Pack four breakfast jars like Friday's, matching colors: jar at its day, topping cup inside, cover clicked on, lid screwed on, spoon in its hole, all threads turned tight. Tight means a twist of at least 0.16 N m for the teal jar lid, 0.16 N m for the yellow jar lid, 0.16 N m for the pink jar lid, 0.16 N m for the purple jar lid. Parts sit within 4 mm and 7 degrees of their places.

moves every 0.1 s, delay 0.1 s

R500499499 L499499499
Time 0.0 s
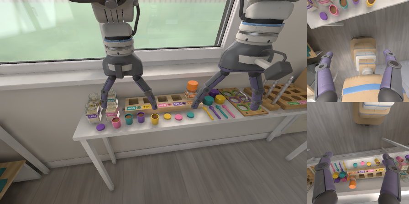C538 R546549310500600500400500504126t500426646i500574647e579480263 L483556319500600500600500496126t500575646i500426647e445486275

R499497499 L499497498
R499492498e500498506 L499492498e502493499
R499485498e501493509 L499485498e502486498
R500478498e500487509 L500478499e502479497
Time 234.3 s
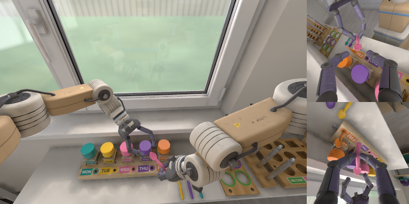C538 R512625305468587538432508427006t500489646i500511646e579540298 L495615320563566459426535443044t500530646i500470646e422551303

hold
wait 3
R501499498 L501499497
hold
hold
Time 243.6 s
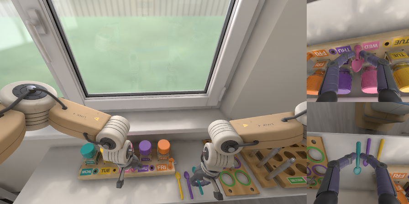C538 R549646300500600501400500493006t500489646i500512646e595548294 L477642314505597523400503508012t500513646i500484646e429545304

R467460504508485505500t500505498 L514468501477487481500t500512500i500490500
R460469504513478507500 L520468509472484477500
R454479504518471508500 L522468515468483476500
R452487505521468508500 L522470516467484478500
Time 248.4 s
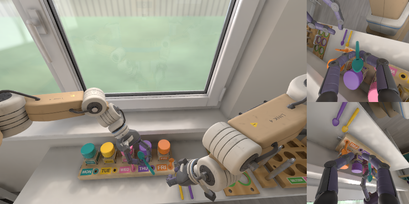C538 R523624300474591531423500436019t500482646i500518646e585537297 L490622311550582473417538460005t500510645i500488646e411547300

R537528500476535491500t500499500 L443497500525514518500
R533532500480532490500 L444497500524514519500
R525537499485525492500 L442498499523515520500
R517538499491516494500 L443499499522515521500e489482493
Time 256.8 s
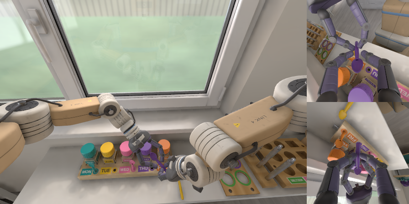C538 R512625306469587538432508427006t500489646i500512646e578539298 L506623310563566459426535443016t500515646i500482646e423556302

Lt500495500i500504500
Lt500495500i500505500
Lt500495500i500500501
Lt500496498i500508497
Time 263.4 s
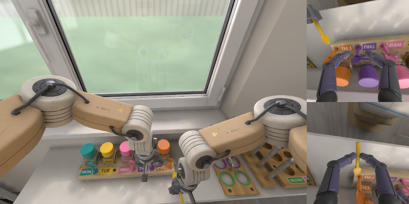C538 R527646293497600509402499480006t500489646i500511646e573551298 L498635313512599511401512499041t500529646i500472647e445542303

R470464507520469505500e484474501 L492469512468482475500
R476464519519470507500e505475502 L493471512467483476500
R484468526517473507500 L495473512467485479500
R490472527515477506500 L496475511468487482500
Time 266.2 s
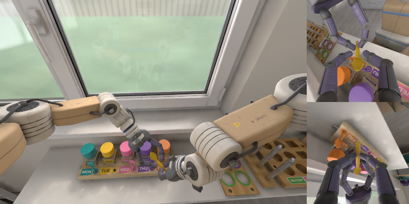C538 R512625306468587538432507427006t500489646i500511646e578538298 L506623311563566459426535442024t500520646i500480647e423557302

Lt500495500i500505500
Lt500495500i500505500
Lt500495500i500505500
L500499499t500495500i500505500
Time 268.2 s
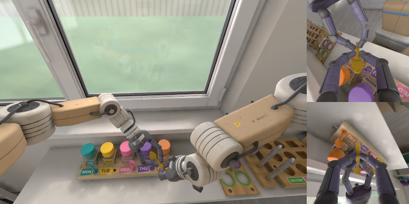C538 R512625305468587538432507427004t500490646i500510646e578537298 L505623311563566459426535443005t500510646i500488646e423557302

R528486483495505500500t500488500i500513500 L463499497522508511500t500492496i500512495
R536485485491510499500t500478500i500523500 L454499497528511514500t500492497i500511496
R542487492487515498500t500478500i500522500 L450499497529514517500t500491496i500514494
R545489497485519497500 L448500497529515519500t500489495i500517493
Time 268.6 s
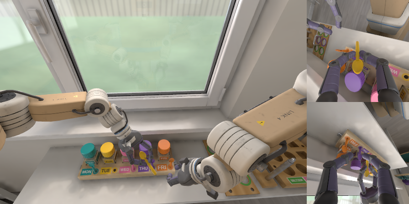C538 R523620300471589535428503431030t500476647i500523647e585532297 L492624311549583474416538462006t500511646i500488646e412548301

R546490501483521496500e538481484 L449501497528516520500t500487494i500519491
R545490501484521496500 L450501497526516521500t500486493i500521490
R544489501485522495500 L453501497523515521500t500484492i500523488
R545490501485522493500 L458501498520514520500e509485502
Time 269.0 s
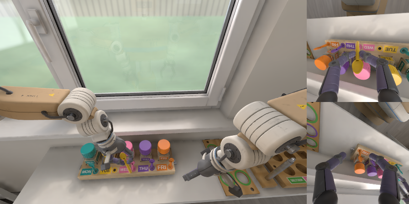C538 R541616300482596521412494454059t500462646i500538646e600524291 L470625311522597503403522494006t500510646i500488646e405538299

R544491502486521493500 L471503498513510515500t500485493e511487503
R542491502488521493500 L481505500508506510500e511493503
R532493501491516494500 L491512506504502505500t500490496i500516493e508504503
R521494500494511495500 L496517512t500494497i500510496e504513503
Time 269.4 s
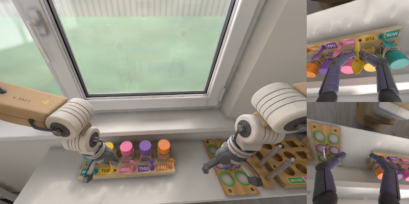C538 R559613300495600505402496483060t500461646i500538646e610521285 L456626311503598522401501511005t500510645i500488646e408533300

R510497500497505497500 L498519510500500501500
R503498499499502498500 L499515504t500493497
L499508499
hold
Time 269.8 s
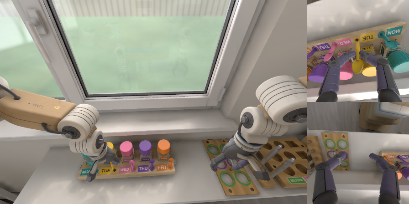C538 R565612300500600500400500494060t500461646i500538646e611520283 L455634315501597523401498512007t500511646i500488646e409538300

hold
hold
hold
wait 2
L500503498501500498500
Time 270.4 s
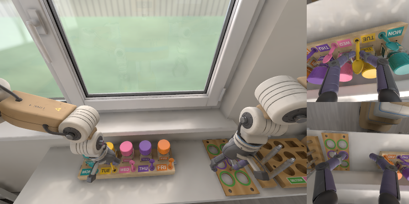C538 R565612300500600500400500494060t500461646i500538646e611520284 L455635315501597523401498512007t500511646i500488646e409539300

L501507498502500497500
L500509498
L500508498
hold
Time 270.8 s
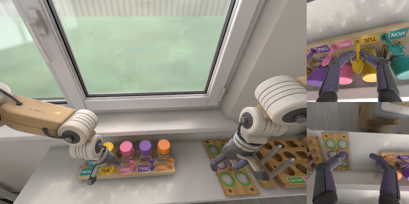C538 R565612300500600500400500493060t500461646i500538646e611520284 L455638315504597524401501512007t500511646i500488646e408542300

L500501499
hold
hold
L500505498
L500511499t500493498i500509497
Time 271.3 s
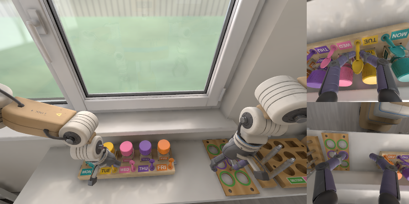C538 R565612300500600500400500493060t500461646i500538646e611520284 L455639315504597525401501512007t500511646i500488646e407543300

L500514499t500494498
L499512499501500500500
L499507498
Li500509497
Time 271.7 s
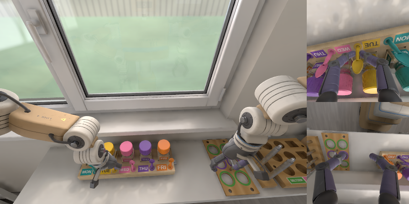C538 R565612300500600500400500493060t500461646i500538646e611520284 L455644315503597525401500512007t500511646i500488647e408547300

L500500499t500494497i500510496
Lt500492497i500512495
Lt500494497i500510496
Lt500498499i500503499
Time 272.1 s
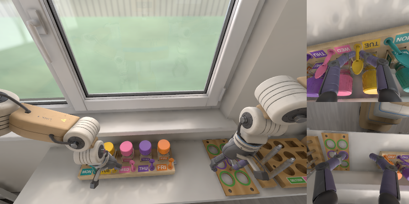C538 R565612300500600500400500494060t500461646i500538646e611520284 L455644315503597525401501512007t500511646i500488646e408547300

Lt500501500i500499500
Lt500503500i500496500
Lt500505500i500495500
Lt500518500i500484500
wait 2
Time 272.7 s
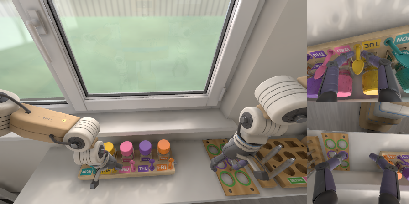C538 R565612300500600500400500493060t500461646i500538646e611520284 L455645315503597525401501512022t500519646i500481647e408548300

hold
hold
L500497498
L499491491
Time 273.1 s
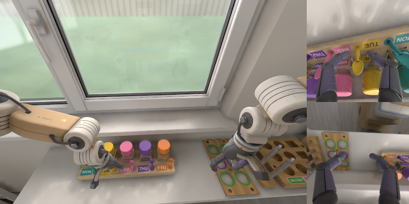C538 R565612300500600500400500493060t500461646i500538646e611520284 L455645315503597525401501512044t500530646i500470647e408548300

L498481485499500500500
L498467486496500501500
L499455492493500501500e499463499
L500447501490500502500e498456497
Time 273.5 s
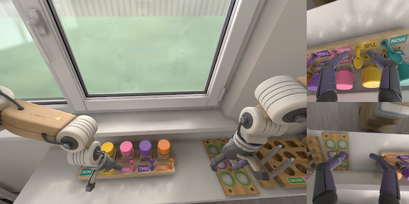C538 R565612300500600500400500493060t500461646i500538646e611520284 L455638311503597523401501512044t500531646i500470647e407543300

L500443508488500502500e500455494
L502443511488500502500e503452492
L502448510489500502500e508458492
L502461507492500501500e510468493
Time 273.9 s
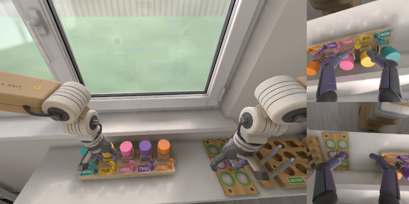C538 R565612300500600500400500494060t500461646i500538646e611520284 L455616312501600509401500512044t500531646i500470647e407524297

L501474504494500501500e509478495
L500487502e507487497
hold
hold
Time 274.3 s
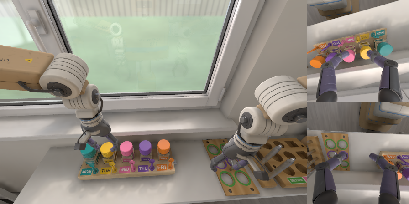C538 R565612300500600500400500493060t500461646i500538646e610520284 L455605315500600500401500512044t500531646i500470647e410514295

hold
hold
hold
hold
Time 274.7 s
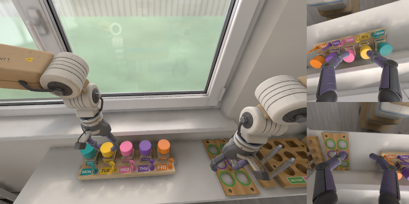C538 R565612300500600500400500493060t500461646i500538646e611520284 L455604315500600500401500512044t500531646i500470647e410513295

hold
hold
hold
hold
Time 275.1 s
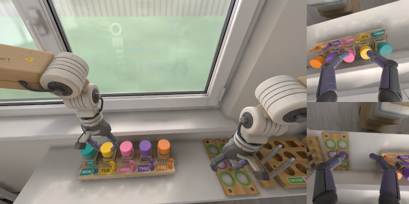C538 R565612300500600500400500493060t500461646i500538646e611520284 L455605315500600500401500512044t500531646i500470647e410513295

hold
hold
hold
hold
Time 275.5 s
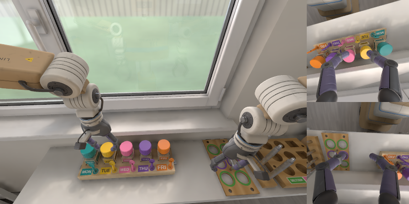C538 R565612300500600500400500493060t500461646i500538646e611520284 L455605315500600500401500512044t500531646i500470647e410514295

hold
hold
hold
hold
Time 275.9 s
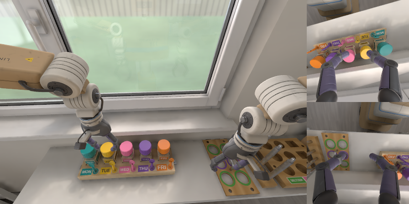C538 R565612300500600500400500493060t500461646i500538646e611520284 L455605315500600500401500512044t500531646i500470647e410514295

done
